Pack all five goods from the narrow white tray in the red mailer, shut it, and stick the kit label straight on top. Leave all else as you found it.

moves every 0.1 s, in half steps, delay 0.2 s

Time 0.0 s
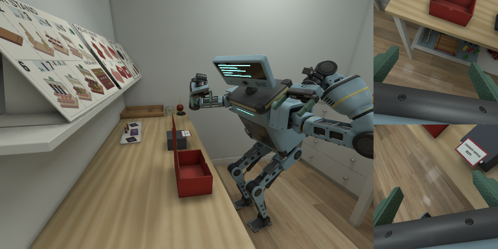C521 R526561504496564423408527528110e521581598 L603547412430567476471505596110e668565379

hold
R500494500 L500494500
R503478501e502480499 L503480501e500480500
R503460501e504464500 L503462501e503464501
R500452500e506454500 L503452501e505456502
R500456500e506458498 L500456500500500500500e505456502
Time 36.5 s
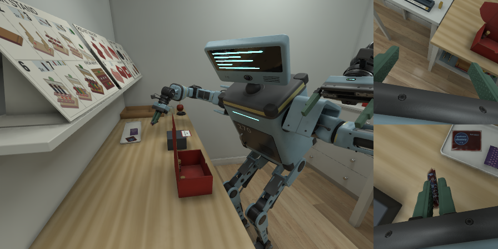C521 R452588500457580459424493565010e519555584 L595534353435567465457505590110e665553330

R570484415506486498500
R573488416505486496500
R570486415503488497500e454464447
R569488413505486496500e452456437
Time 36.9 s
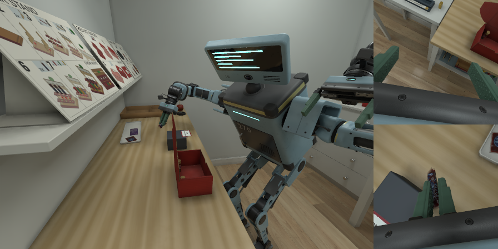C521 R468585482463583458418492557010e511549577 L595534353435567465457504590110e665553330

R566490410506484498500e451454422
R563492407507484497500
R558494405507482495500
R554498402507480495500e460464395
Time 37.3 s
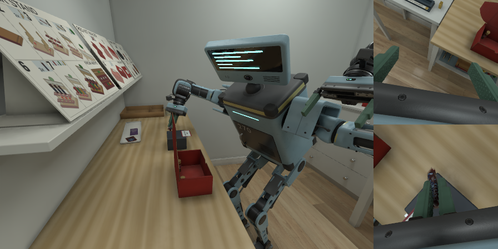C521 R483583463469585458413492548010e501541563 L595534353435567465457505590110e665553330

R547500400507478495500e467468393
R542502398509476495500e474472388
R538504398509476495500e481480385
R534508395509474496500
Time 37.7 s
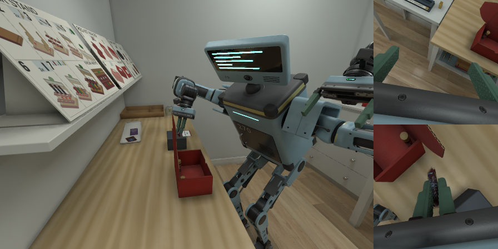C521 R494582443478589459407493535010e492533540 L595534353435567465457505590110e665553330

R531508396509474496500
R529508397510474494500
R529508397510474494500
R528508395509474495500e518510386
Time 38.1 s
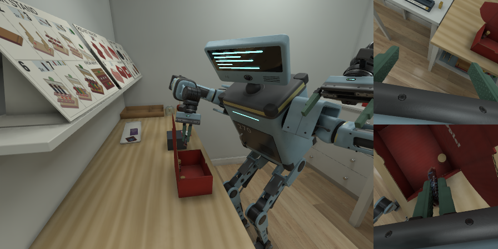C521 R502583420488592463401494516010e490530514 L595534353435567465457505590110e665553330

R527508397509474496500e527512387
R525508404509476496500e533516395
R520506430507482495500e529512425
R512504454503488497500
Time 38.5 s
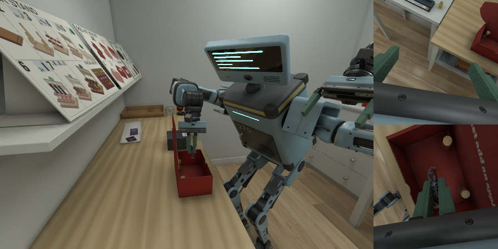C521 R508585398499595469400498496010e494533489 L595534353435567465457505590110e665553330

R503502480500494500500
hold
R500498500
hold
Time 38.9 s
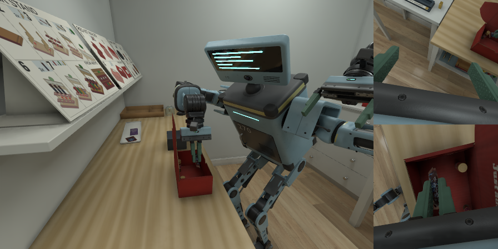C521 R511586387504596473401500486010e499535477 L595534353435567465457505590110e665553330

hold
hold
R498500501
hold
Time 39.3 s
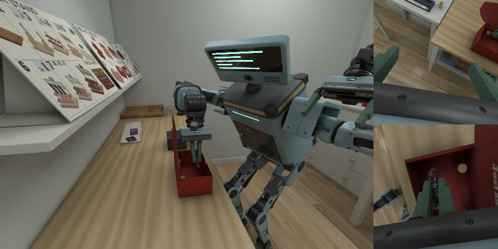C521 R511586387504596472401500486010e499535477 L595534353435567465457505590110e665553330

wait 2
R500520500500500500495
R498546501500500500495
R498568501
R498578501
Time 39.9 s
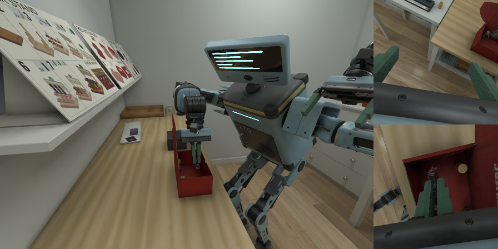C521 R511589387504596473401500486006e498535477 L595534353435567465457504590110e665553330

R498572501
R498560501
R500548500
R500542500
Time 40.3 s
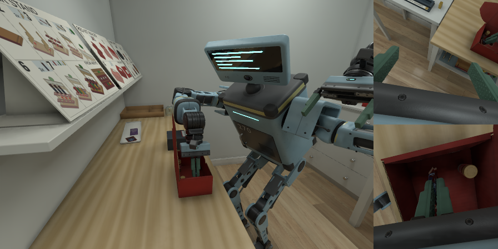C521 R511604387504596473401500486006e497543477 L595534353435567465457504590110e665553330

R500534500
R500526500500500500540
R502514499500500500540
R500504500500500500540
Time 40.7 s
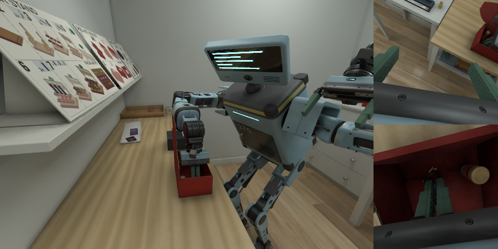C521 R510613387504596473401500486005e496548476 L595534353435567465457505590110e665553330

R500500500500500500534
hold
hold
hold
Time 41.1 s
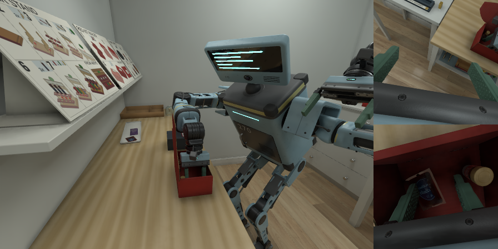C521 R511614387504596472401500486061e496549476 L595534353435567465457505590110e665553330

hold
R500470500
R500438500
R500410500
R500400506500504500500e507442508
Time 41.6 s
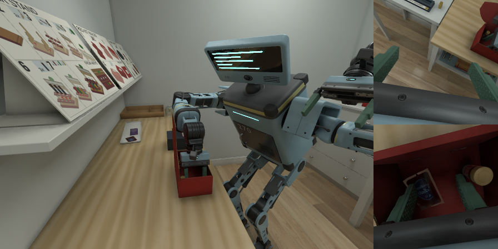C521 R511612387504596473401500486061e496548476 L595534353435567465457505590110e665553330

R496408523499514503500
R493426543498522505503
R490458557497530508500
R487488565497534508500
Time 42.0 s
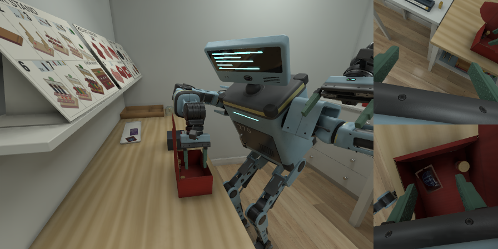C521 R510592389502596472400499491061e497537479 L595534353435567465457504590110e665553330

R488502569497536508500
R488502569497536508500
R489502571497538510500
R489502571497538510504
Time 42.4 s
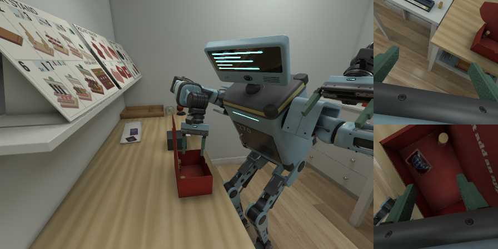C521 R508587402489595470401493515064e494529492 L595534353435567465457504590110e665553330

R488500569495536508500e502474549
R487502572497536508504e503476546
R489502571497536508500e504478544
R489502571497536508500e499496541
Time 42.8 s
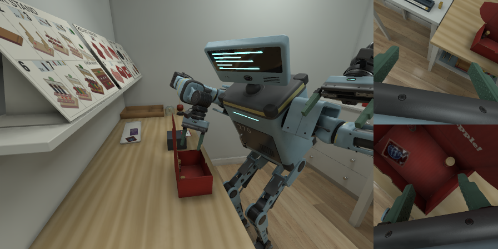C521 R506587418475593472410488541068e493524503 L595534353435567465457504590110e665553330

R491500570497536510500e492510540
R489502571497538508503e489522538
R486502570495538508500e494514539
R482502569497536510500
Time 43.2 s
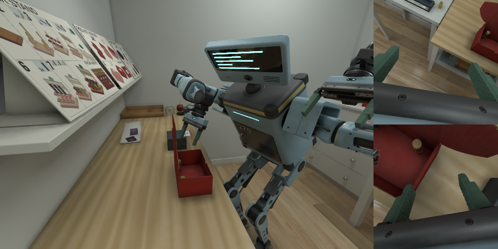C521 R503588433462590479425484564069e493522513 L595534353435567465457504590110e665553330

R473500564497536510500
R466504562497536508500
R454504558497536508500
R447506557497536510500
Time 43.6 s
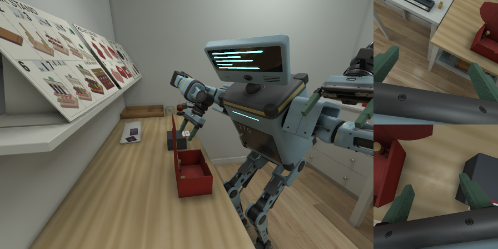C521 R499588448452587488447482583072e492524521 L595534353435567465457504590110e665553330

R438506552497538510500e502506533
R433506547497538510500
R424504542495536510500
R417508541495536508500
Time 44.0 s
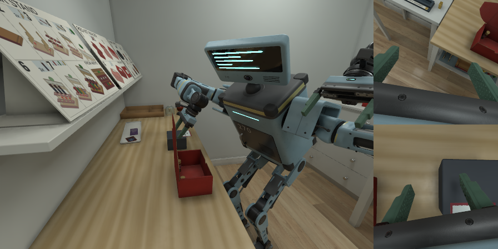C521 R488589460445583500473482595072e492527530 L595534353435567465457504590110e665553330

R413508540497536508500
R413508540497536510500e499512513
R413506540495536510500e499510509
R412506538495536510500e497512503
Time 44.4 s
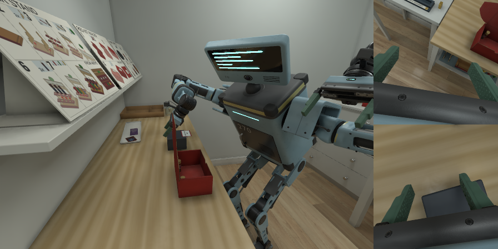C521 R470591469442580513501484599072e492531535 L595534353435567465457505590110e665553330

R412508538495536510500
R414508538497536510500
R414506538497536510500
R414508538495536510500
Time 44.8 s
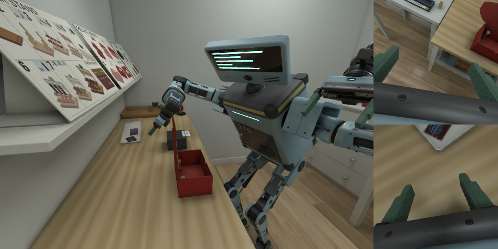C521 R451593477442577527529488595072e491534536 L595534353435567465457505590110e665553330

R416508537495534510500
R416508537495534510500e490512469
R417506536495534510500
R423506534495532508500
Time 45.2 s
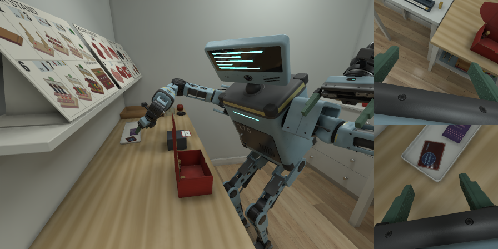C521 R432595485446574541554493584072e489538532 L595534353435567465457505590110e665553330

R443506524496524506500
R462504513498516505500
R482502505
R496500500501502502500
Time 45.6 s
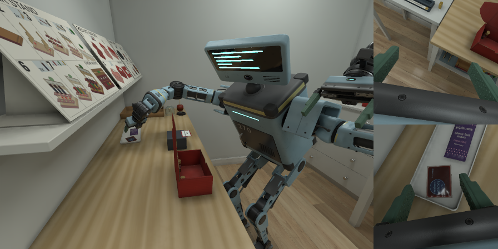C521 R416596493453572550572499569072e487541525 L595534353435567465457505590110e665553330

hold
R500500500
R499504503
R497522508
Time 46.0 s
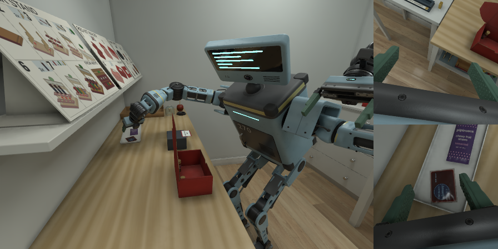C521 R414596493454572552575500566072e487542522 L595534353435567465457505590110e665553330

R492546514
R490560519
R491562521
R493550516
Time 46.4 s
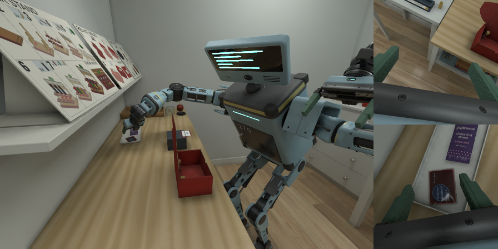C521 R413601495454572552575500566072e486545523 L595534353435567465457504590110e665553330

R495534508
R497522503
R496518501
hold
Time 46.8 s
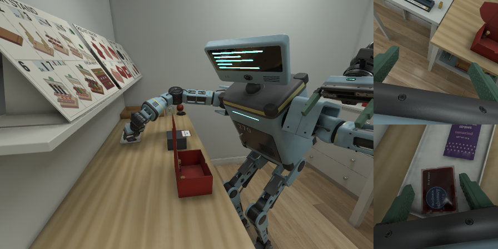C521 R411612498454572552575500566072e486550524 L595534353435567465457505590110e665553330

R500504500
hold
hold
R500504500
R500506500
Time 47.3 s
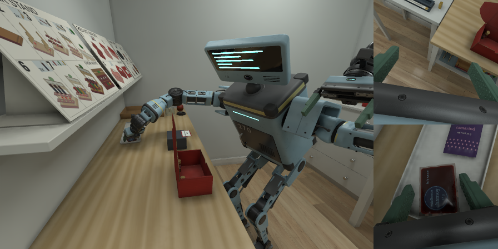C521 R411615499453572552575500566072e486551523 L595534353435567465457505590110e665553330

hold
R500506500499500498503
hold
hold
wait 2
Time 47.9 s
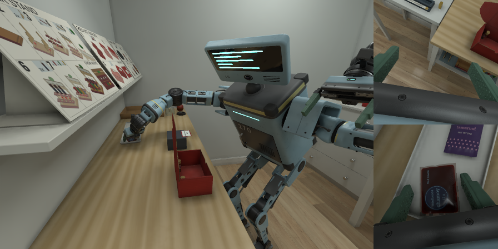C521 R411615499454572552575500566075e486552523 L595534353435567465457504590110e665553330

R500502500
R500498500498500501460
R500498500498500501460
R500498500500500500460
R500498500500500500460
R500500500
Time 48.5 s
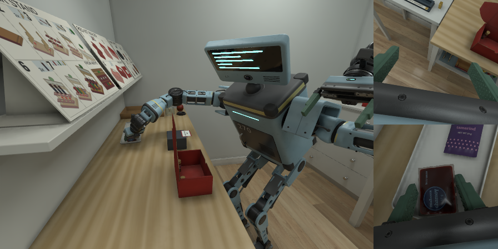C521 R411614499454572552575500566052e486551523 L595534353435567465457504590110e665553330

hold
R501502502500500500497
hold
R500500500
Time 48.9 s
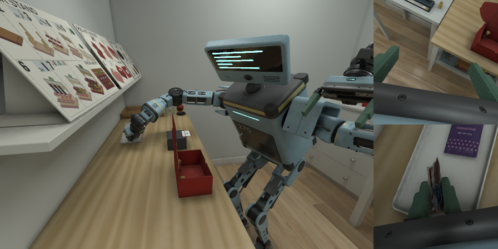C521 R411614499454572552575500566017e486551523 L595534353435567465457505590110e665553330

hold
hold
hold
R500500500500500500497
R500500500500500500508
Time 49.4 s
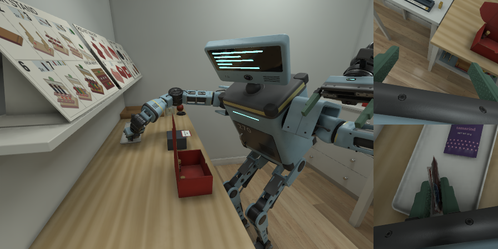C521 R411614499453572552575501566017e486551524 L595534353435567465457505590110e665553330

R500500500500500500497
hold
R500500500500500500497
hold
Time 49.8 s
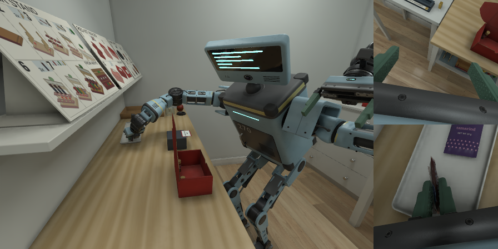C521 R411614499453572552575501566011e486551524 L595534353435567465457505590110e665553330

R500500500500500500497
hold
hold
hold
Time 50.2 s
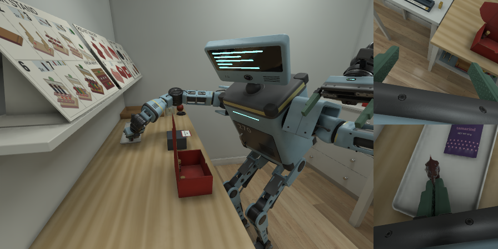C521 R411614499453572552575501566002e486551524 L595534353435567465457505590110e665553330

hold
hold
hold
R500502500
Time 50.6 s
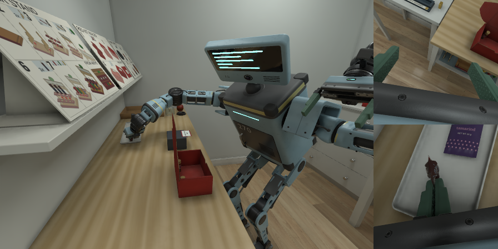C521 R411614499453572552575501566002e486551524 L595534353435567465457504590110e665553330

hold
R500502500
hold
hold
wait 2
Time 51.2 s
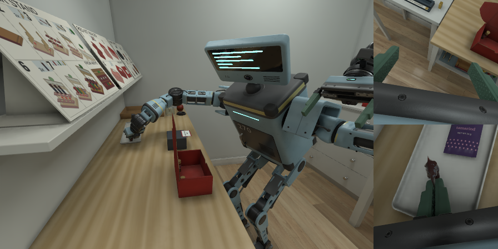C521 R411614499453572552575501566002e486551524 L595534353435567465457504590110e665553330

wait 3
R505472496e503476503
R513442489501496497500
R534424476502488495500
R557428463502482493500
R574446454503474490500
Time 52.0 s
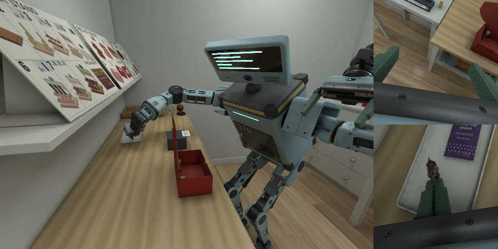C521 R412608497453572551574500567002e486547524 L595534353435567465457505590110e665553330

R585466448505466490500
R589478447506464487500
R590482444506464487500e509474512
R590484444504464488500e508474505
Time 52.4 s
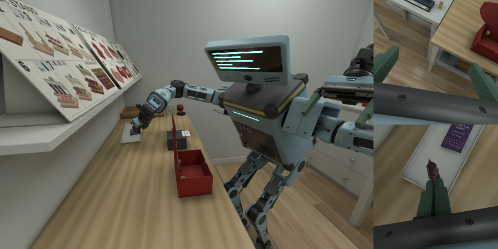C521 R427596488448574543559494580002e489539531 L595534353435567465457505590110e665553330

R590484444504464488500e506478500
R592484445505464485500e505480496
R592482445503464486500e505478490
R592484443504464488500e504478481
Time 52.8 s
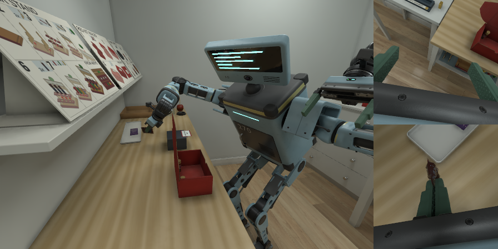C521 R447592476445577531535487593002e490534532 L595534353435567465457504590110e665553330

R592484443504464488500e503478475
R594484442505464485500e502480471
R594484442503462486500e504480466
R588484445504462488500e503482464
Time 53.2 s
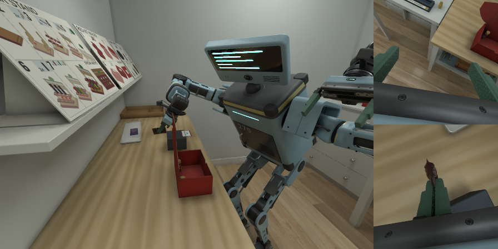C521 R467588465445581519508482598002e491529529 L595534353435567465457505590110e665553330

R584486446504462488500e505482462
R576486447503464486500e505484462
R568490448503464486500e503488464
R558492450504462488500e502492467
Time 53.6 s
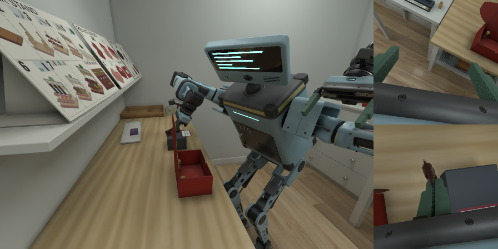C521 R486585453449586507479480596002e492525521 L595534353435567465457505590110e665553330

R548494452504462488500e501498470
R538496453503462486500e500504477
R530500454503462486500e500504478
R518502457504464488500e497510482
